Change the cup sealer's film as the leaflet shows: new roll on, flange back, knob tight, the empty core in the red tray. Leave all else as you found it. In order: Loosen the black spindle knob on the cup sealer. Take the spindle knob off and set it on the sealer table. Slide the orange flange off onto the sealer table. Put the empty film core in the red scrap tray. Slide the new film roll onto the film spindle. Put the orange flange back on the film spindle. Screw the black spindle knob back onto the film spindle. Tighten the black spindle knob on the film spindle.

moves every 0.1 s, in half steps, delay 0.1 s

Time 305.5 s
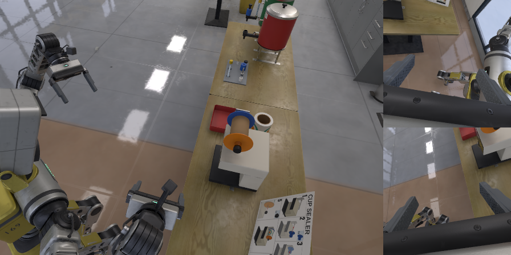C550 R489650317504566575597517480110e446663244 L407651409551566445442480421110e333670451

hold
L500506506501496502500
L500516515503490503500
L497534534506476504500
L495554554511460506500
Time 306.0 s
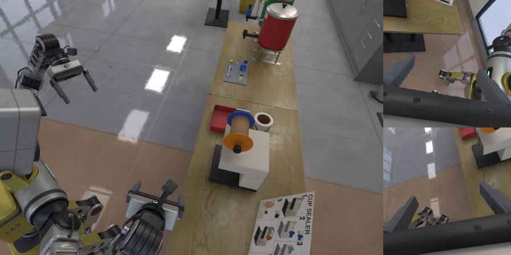C550 R489650317504566575597517480110e446663244 L407653411553568449446480418110e332670451

L494572572514446507500
L493584586514436507500
L490592593515432505500
L489594596516430502500
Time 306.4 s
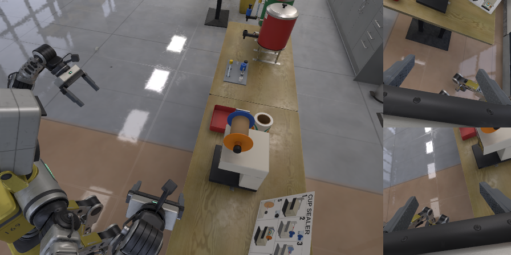C550 R489650317504566575597517480110e446663244 L406669428564574481486487402110e319675452

L487592597516428497500
L487590597517430493500
L487584588515436489500
L487572577514444487500
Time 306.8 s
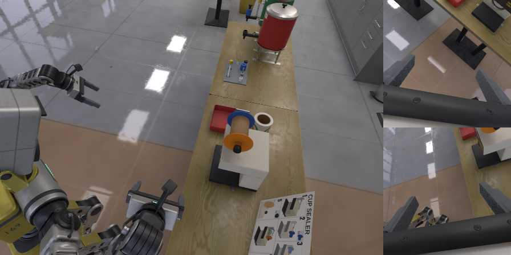C550 R489650317504566575597517480110e446663244 L403689448566572524536498407110e306682450

L490554559511458489500
L495534539507472491500
L498518520504484494500
L499506507
